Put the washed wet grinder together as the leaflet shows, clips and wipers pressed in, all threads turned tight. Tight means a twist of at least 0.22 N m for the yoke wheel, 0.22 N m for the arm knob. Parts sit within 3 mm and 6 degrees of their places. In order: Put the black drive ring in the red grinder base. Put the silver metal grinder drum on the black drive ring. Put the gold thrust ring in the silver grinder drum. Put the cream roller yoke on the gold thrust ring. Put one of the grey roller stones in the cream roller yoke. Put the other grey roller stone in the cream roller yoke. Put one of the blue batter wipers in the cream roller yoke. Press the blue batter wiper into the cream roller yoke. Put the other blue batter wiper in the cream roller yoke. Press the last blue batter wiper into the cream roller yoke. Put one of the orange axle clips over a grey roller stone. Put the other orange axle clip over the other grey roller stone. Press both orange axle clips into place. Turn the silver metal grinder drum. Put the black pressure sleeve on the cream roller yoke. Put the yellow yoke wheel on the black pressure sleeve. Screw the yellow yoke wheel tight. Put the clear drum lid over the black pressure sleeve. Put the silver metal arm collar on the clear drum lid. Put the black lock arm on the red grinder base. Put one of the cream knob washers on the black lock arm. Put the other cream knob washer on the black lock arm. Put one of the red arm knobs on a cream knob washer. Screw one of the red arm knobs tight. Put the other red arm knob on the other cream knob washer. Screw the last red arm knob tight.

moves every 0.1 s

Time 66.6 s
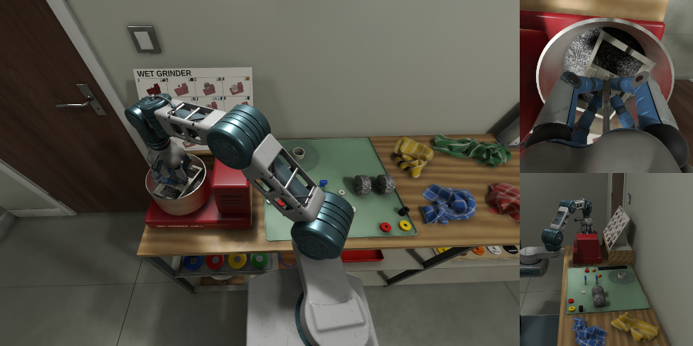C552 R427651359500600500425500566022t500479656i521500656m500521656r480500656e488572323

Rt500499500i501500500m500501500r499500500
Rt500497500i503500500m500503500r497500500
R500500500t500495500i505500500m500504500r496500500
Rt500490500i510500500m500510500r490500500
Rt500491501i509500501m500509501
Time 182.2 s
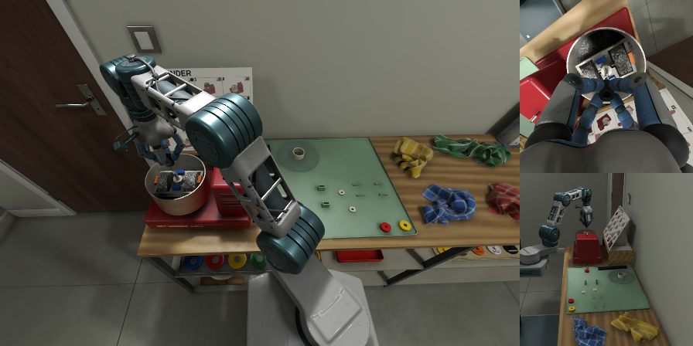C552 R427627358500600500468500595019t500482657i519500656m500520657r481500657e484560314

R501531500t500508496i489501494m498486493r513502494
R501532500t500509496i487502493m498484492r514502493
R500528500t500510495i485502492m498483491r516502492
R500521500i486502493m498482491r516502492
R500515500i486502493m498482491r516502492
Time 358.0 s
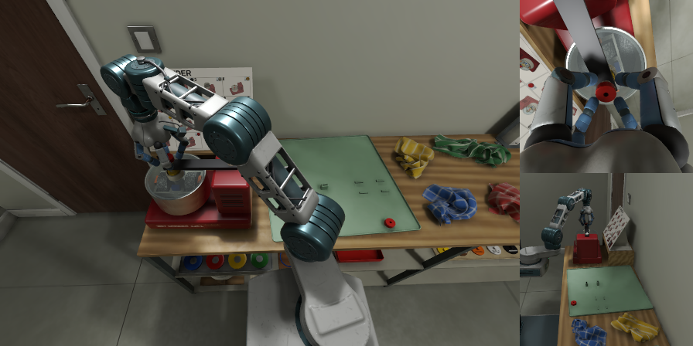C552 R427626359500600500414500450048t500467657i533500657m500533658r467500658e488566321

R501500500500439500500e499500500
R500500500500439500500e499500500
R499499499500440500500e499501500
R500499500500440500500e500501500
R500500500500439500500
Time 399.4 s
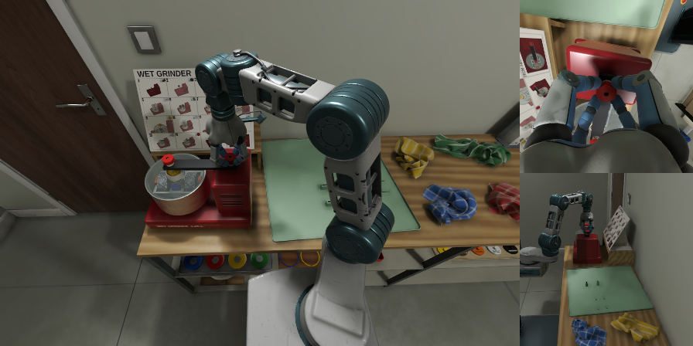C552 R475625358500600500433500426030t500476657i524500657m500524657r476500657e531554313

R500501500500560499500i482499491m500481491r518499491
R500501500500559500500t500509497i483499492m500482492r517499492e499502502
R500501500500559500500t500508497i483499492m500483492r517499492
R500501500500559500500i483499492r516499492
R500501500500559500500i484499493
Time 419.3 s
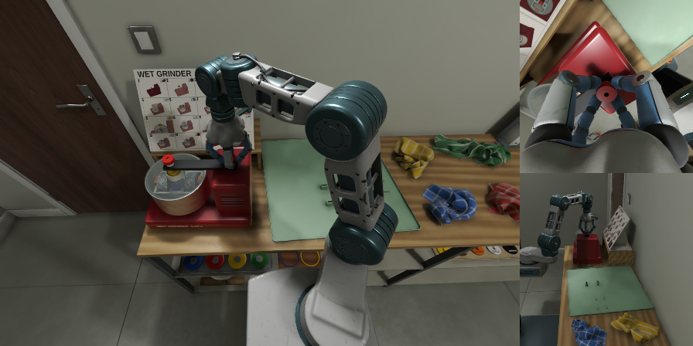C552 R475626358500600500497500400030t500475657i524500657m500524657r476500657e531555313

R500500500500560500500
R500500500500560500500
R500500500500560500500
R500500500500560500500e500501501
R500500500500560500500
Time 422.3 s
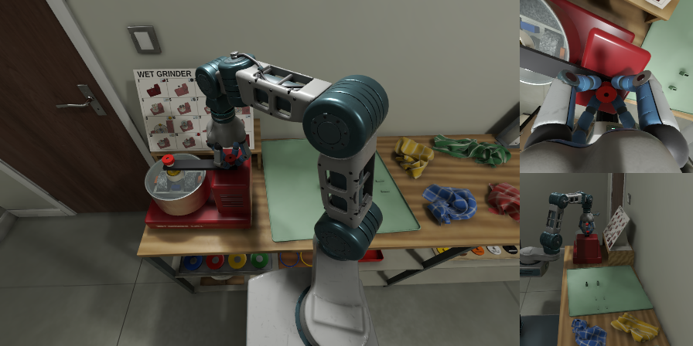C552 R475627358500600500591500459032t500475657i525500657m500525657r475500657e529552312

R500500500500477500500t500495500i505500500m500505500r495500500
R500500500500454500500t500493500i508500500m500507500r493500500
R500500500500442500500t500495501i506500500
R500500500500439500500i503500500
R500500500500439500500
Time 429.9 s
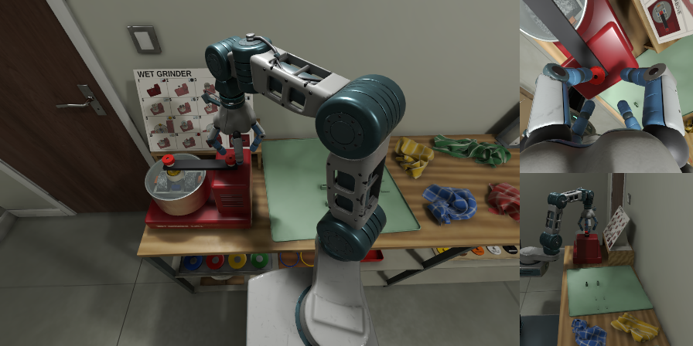C552 R484617361500600500599500513069t500456657i544500657m500544657r455500657e535551310

R548504514500512500500
R555506515500514500500
R558507516500515500500
R559507517500515499500e527500496
R559507517500515499500e524501498
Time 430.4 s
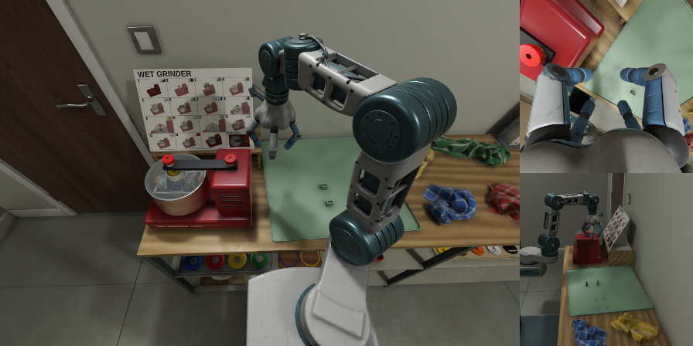C552 R512621368500600500599500488069t500456657i544500657m500544657r455500657e549550307

R558507516500514500500
R552506514500513500500
R544505512500511499500
R534503510500508499500
R522502507501505500500
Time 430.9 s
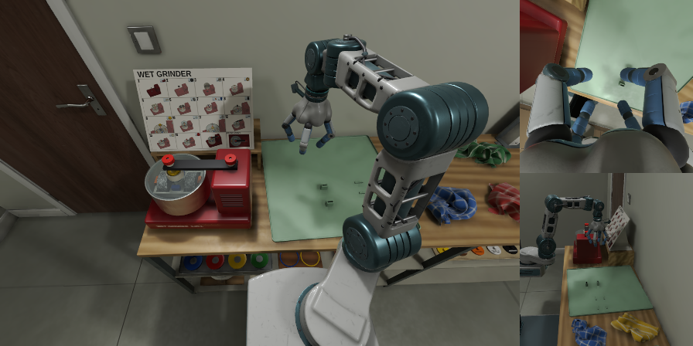C552 R537623375500600499595500467069t500456657i544500657m500544657r455500657e557550307

R512501504501503500500
R506501501
R502500501500501499500
R500500500
R499500500500500500500
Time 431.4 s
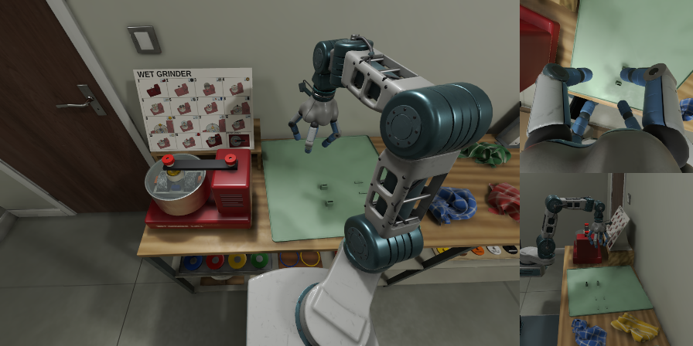C552 R541624376500600500593500464069t500456657i544500657m500544657r455500657e558550307

hold
hold
hold
hold
hold
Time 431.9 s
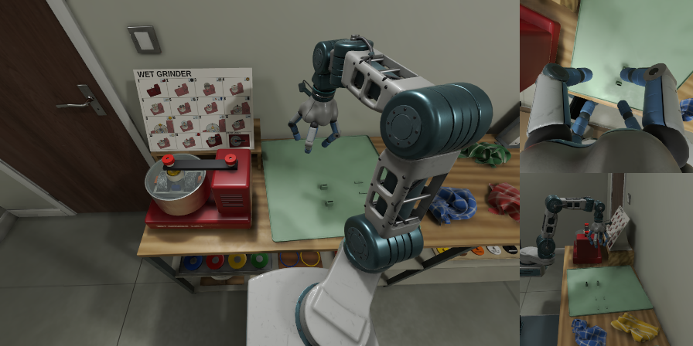C552 R540624376500600500593500464069t500456657i544500657m500544657r455500657e558550307

hold
hold
hold
hold
hold
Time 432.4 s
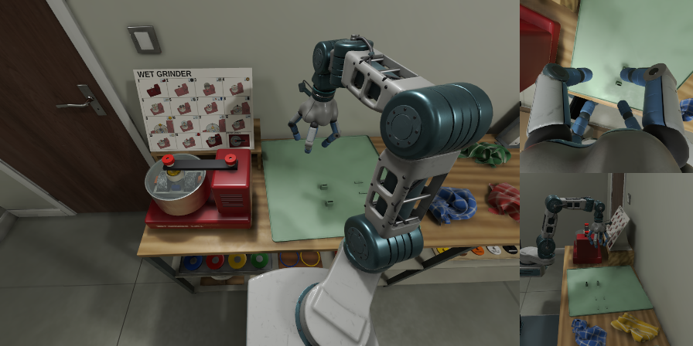C552 R540624376500600500593500464069t500456657i544500657m500544657r455500657e558550307

done
